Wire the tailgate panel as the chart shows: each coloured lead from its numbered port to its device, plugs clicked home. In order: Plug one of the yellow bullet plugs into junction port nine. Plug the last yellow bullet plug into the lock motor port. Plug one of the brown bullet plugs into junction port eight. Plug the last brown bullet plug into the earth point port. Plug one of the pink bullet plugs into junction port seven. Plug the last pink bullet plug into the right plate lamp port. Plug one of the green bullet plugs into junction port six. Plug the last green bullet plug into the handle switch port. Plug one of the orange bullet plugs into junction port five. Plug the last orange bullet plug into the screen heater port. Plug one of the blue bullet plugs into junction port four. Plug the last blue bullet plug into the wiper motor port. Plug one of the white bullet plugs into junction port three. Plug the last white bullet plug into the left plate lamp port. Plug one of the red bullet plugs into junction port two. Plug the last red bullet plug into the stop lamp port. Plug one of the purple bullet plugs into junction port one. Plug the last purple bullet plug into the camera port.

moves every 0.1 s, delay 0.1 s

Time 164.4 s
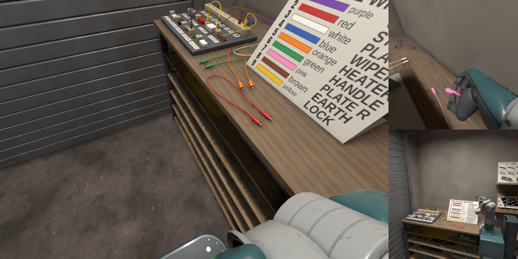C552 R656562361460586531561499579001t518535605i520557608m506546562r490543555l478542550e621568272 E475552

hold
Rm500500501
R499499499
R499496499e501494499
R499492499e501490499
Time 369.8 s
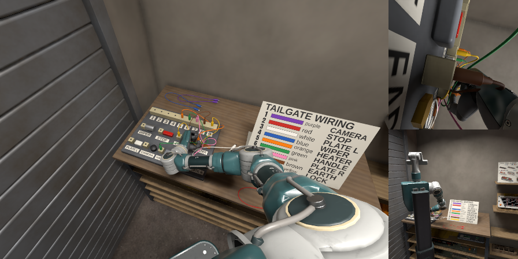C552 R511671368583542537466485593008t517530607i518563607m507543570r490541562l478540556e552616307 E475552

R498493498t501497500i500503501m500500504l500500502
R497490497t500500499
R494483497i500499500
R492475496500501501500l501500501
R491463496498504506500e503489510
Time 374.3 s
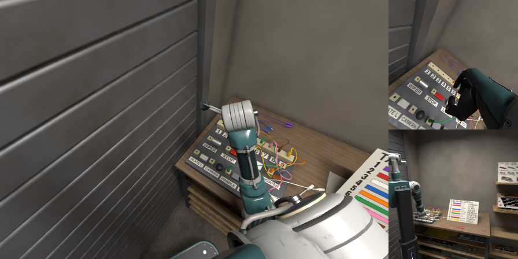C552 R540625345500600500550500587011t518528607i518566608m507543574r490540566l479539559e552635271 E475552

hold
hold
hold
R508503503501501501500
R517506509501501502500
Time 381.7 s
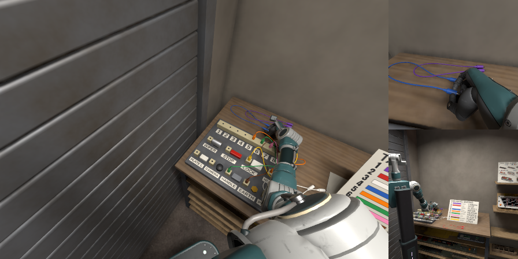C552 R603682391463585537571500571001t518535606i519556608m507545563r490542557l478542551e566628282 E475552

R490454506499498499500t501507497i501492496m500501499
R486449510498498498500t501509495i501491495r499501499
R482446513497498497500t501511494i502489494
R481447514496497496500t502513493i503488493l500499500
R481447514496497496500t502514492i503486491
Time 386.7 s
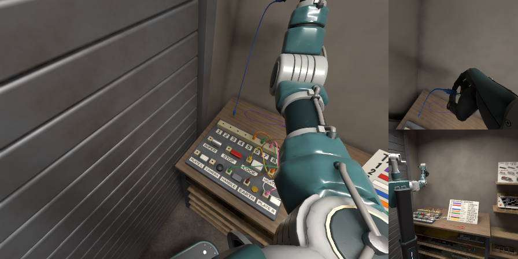C552 R576543413485598510557500582002t518534606i518557608m507545562r489543555l478542551e562557332 E475552

hold
hold
hold
hold
hold
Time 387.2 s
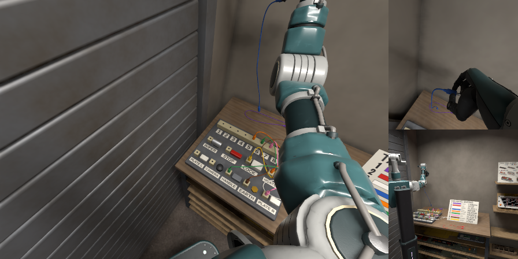C552 R576543413485598510557500582002t518534606i518557608m507545562r489543555l478542551e562557332 E475552

hold
hold
hold
hold
hold
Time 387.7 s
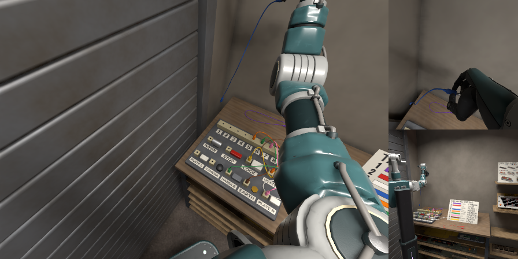C552 R576543413485598510557500582002t518534606i518557608m507545562r489543555l478542551e562557332 E475552

hold
hold
hold
hold
hold
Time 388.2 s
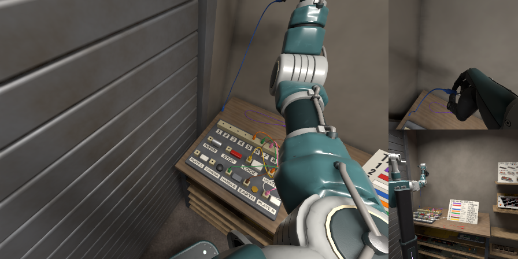C552 R576543413485598510557500582002t518534606i518557608m507545562r489543555l478542551e562557332 E475552

hold
hold
hold
hold
hold
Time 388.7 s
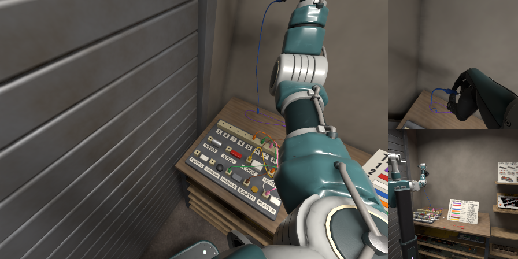C552 R576543413485598510557500582002t518534606i518557608m507545562r489543555l478542551e562557332 E475552

hold
hold
hold
hold
hold
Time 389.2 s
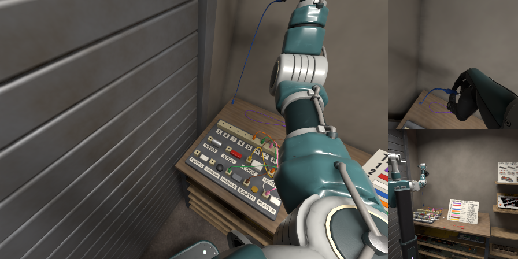C552 R576543413485598510557500582002t518534606i518557608m507545562r489543555l478542551e562557332 E475552

hold
hold
hold
hold
hold
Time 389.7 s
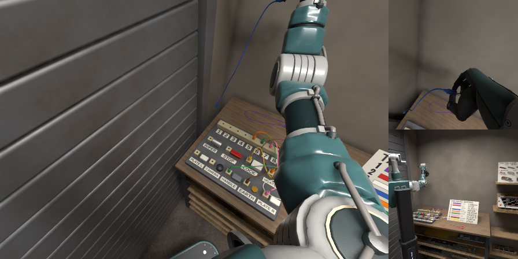C552 R576543413485598510557500582002t518534606i518557608m507545562r489543555l478542551e562557332 E475552

hold
hold
hold
hold
hold
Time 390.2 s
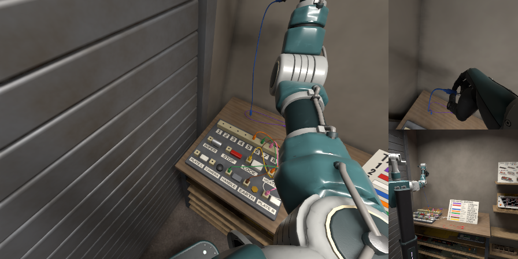C552 R576543413485598510557500582002t518534606i518557608m507545562r489543555l478542551e562557332 E475552

hold
hold
hold
hold
hold
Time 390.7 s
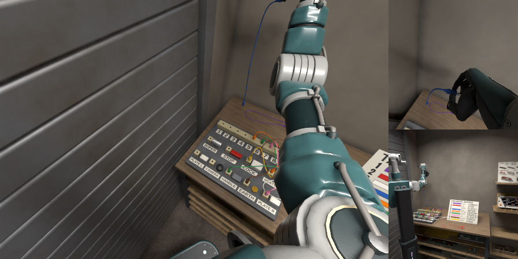C552 R576543413485598510557500582002t518534606i518557608m507545562r489543555l478542551e562557332 E475552

hold
hold
hold
hold
hold
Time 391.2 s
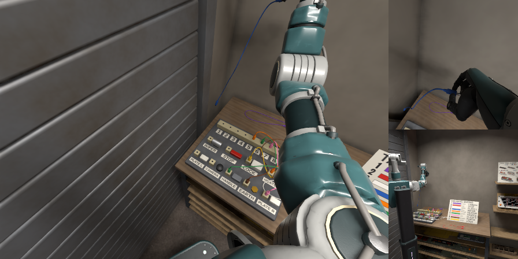C552 R576543413485598510557500582002t518534606i518557608m507545562r489543555l478542551e562557332 E475552

hold
hold
hold
hold
hold
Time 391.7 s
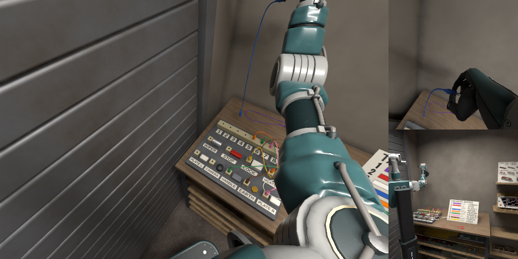C552 R576543413485598510557500582002t518534606i518557608m507545562r489543555l478542551e562557332 E475552

hold
hold
hold
hold
hold
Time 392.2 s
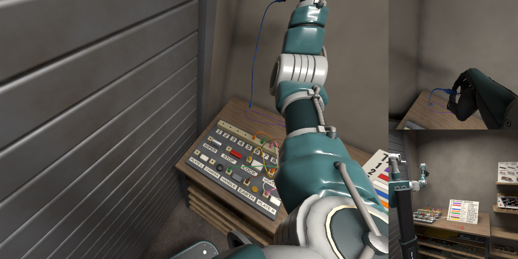C552 R576543413485598510557500582002t518534606i518557608m507545562r489543555l478542551e562557332 E475552

hold
hold
hold
hold
hold
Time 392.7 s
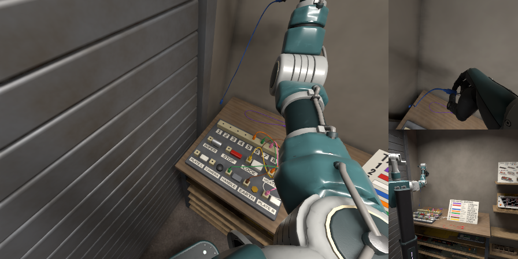C552 R576543413485598510557500582002t518534606i518557608m507545562r489543555l478542551e562557332 E475552

hold
hold
hold
hold
hold
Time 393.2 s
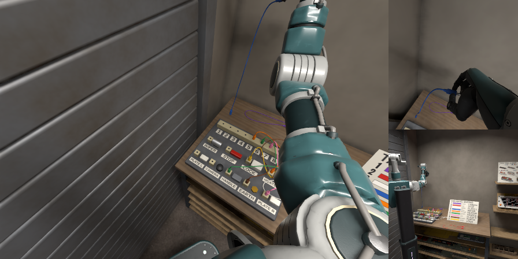C552 R576543413485598510557500582002t518534606i518557608m507545562r489543555l478542551e562557332 E475552

hold
hold
hold
hold
hold
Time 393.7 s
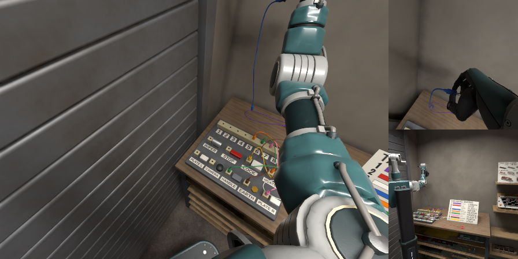C552 R576543413485598510557500582002t518534606i518557608m507545562r489543555l478542551e562557332 E475552

hold
hold
hold
hold
R499501497
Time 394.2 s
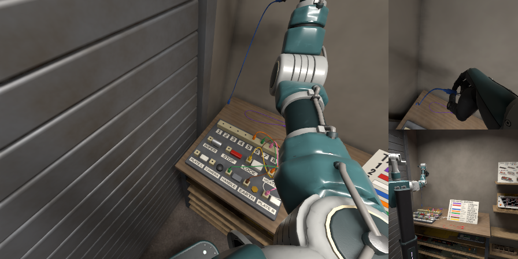C552 R576543413485598510557500582002t518534606i518557608m507545562r489543555l478542551e562557332 E475552

R500505497
R500508496
R501510496
R501511495
R501511495
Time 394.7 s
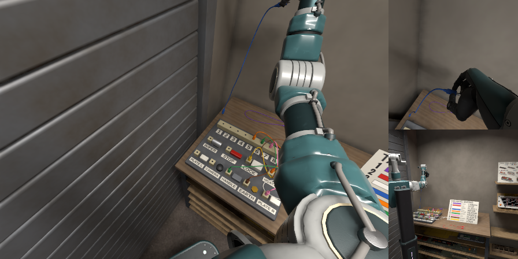C552 R577548412485598510557500582002t518534606i518557608m507545562r489543555l478542551e563562332 E475552

R500510495
R500511496
R501511496
R501511496
R501511495
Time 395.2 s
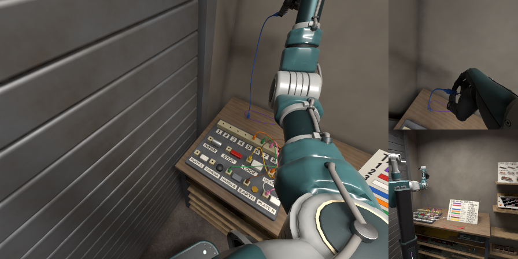C552 R577554411485598511557500582002t518534606i518557608m507545562r489543555l478542551e565568330 E475552

R500511495
R500511496
R500511496
R501510496
R501510496
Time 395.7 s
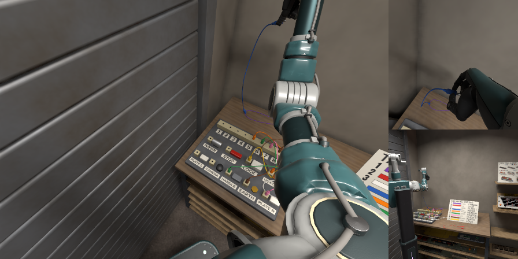C552 R578560410485598510557500582002t518534606i518557608m507545562r489543555l478542551e566574329 E475552

R500506496
hold
hold
hold
R507502493
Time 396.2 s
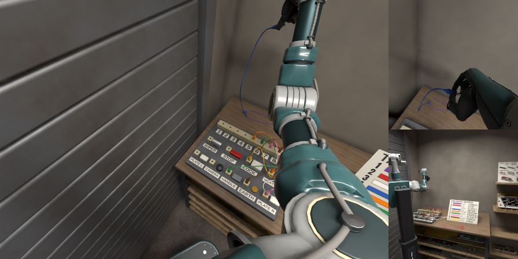C552 R578562409485598510557500582002t518534606i518557608m507545562r489543555l478542551e566575328 E475552

R515504487500501500500
R525507479501502501500
R531508473501503501500
R538511468501503502500
R542513465502503503500
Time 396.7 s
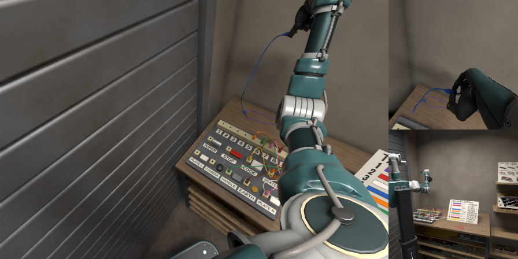C552 R591566399484598512560500580002t518534606i518557608m507545562r489543555l478542551e574583322 E475552

R544515464502504503500
R544515463502504502500i502491495
R544516464502505503500t501509496i502490494l501500500
R544518465503505503500t501511494i503488492
R543522467503505503500t501513493i503487491
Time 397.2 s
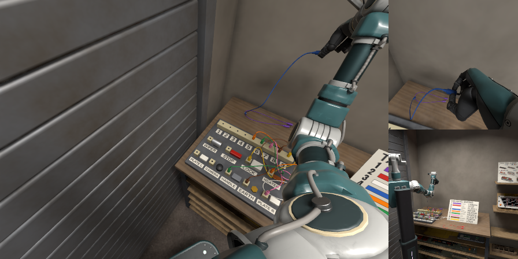C552 R614575382479596519566500575002t518534606i518556608m507545562r489543555l478542551e583594311 E475552

R541528469503505503500t501515492i503485490
R535536474503504503500t502516491i504484489
R528544479503504503500
R519551485503503503500
R513556490503503503500
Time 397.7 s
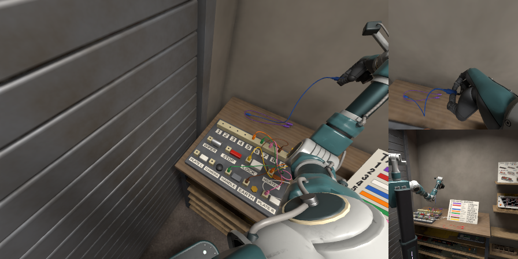C552 R631595371474593526571500570001t518535606i519556608m507545562r489543555l478542551e582607302 E475552

R508558494503503503500
R505558496503502503500
R504558496503502502500
R504558496503502502500
R504558496503502503500
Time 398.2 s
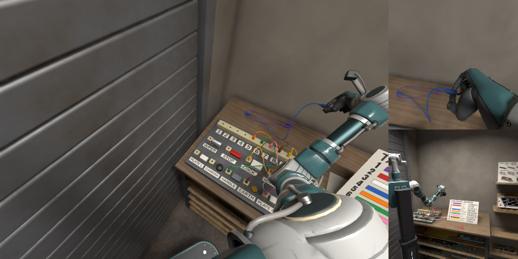C552 R634625369470590532574500568001t518535606i519556608m507545562r490543555l478542551e572620294 E475552

R504558497503502503500
R503558497503502502500
R502558497503502501500
R501557498503502501500
R501557498503502501500
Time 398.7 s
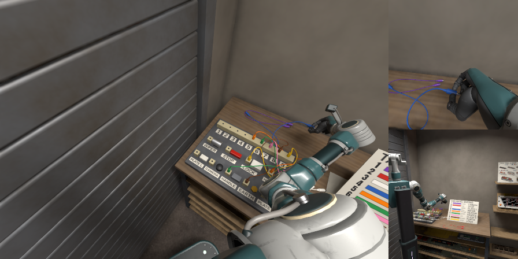C552 R636656368467587537575500566001t518535606i519556608m507545562r490543555l478542551e567625287 E475552

R500554499502502501500
R500550499501502501500
R500542499501501501500
R499536499
R499527499
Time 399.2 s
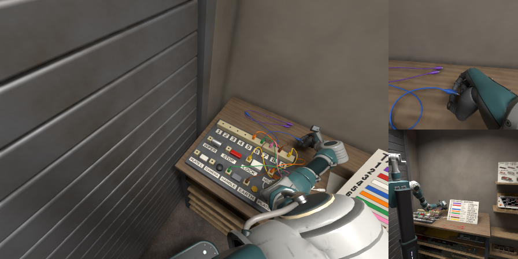C552 R636680368466585540576501565001t518535606i519556608m507545562r489543555l478542551e569626285 E475552

R499520499
R500511499t502512493i503487492
R500505498t501508496i502491495
R499501498t501507497i502492496
hold
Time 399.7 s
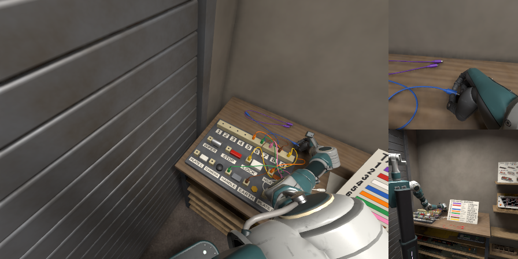C552 R636687368466585540576500564002t518534606i519556608m507545562r490543555l478542551e570625285 E475552

hold
hold
hold
hold
R499498500
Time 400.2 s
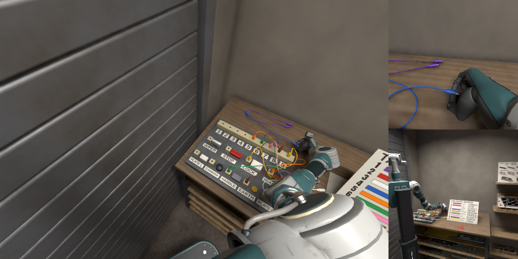C552 R636687368466585540576500564002t518534606i520556608m507545562r490543555l478542551e570625285 E475552

hold
hold
hold
Rt501506497i500494496
Rt500502499i500498499
Rt500499500i500501500
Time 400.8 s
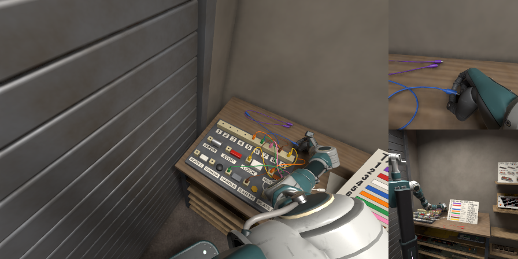C552 R636687369466585540576500564002t518534606i519557608m507545562r490543555l478542551e570625286 E475552

Rt500498500
Rt500497500i500501499
Rt500497500i500502500
Rt500495501i500507500m500499502r500499501l500499501
Rt500497500i499507500m500498506r500499502
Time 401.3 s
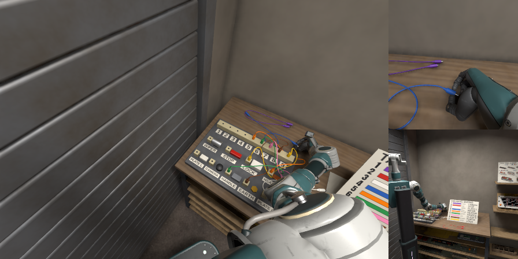C552 R636687369466585540576500564008t518530607i519561608m507545563r490543556l478542551e570625286 E475552

Rm500498507r500500505l501498505
Ri498502500m500499507r500499504l501499504
Rm499500506r500499507l501498504
Rt499500500l501499504
Rr500499504l500500504
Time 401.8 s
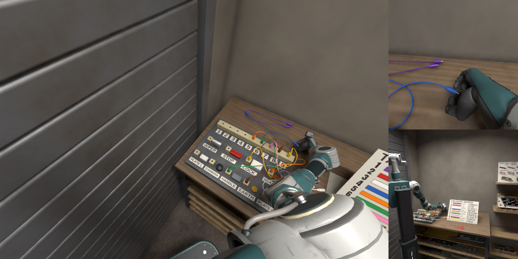C552 R636687369466585540576500564011t518528606i517566608m506543573r490541564l479539557e570625286 E475552

Rm500500501r500500502
R499498499
R499494499r500500501
R499489498l501500500
R501483497e497500503
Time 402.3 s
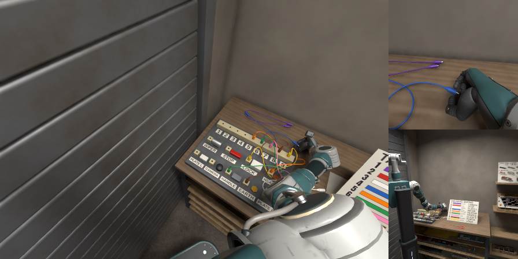C552 R636685369466585540577500564011t517528606i517566608m506543574r490540566l478539559e570625285 E475552

R502480495e498500502
R504478494
R504479492
R505481492
R504485493
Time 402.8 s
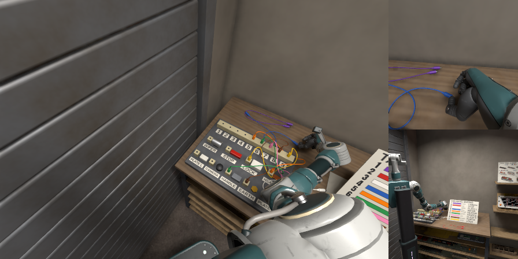C552 R638675366466585540577500564011t517528606i517566608m506543574r490540566l479539559e568626285 E475552

R503488494
R501492496
R500495497
hold
hold
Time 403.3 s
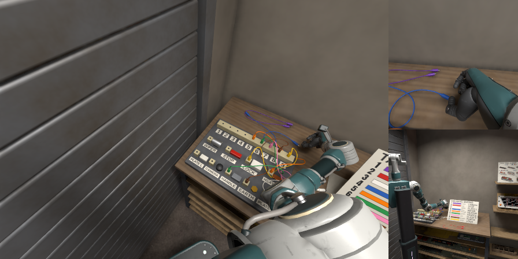C552 R639671365466585540577500564011t517528606i517566608m506543574r490540566l479539559e569626284 E475552

hold
R499489499500500499500
R499477499498500498500
R497463499496500496500
R495454499495500496500
R489446497494500495500e496497508
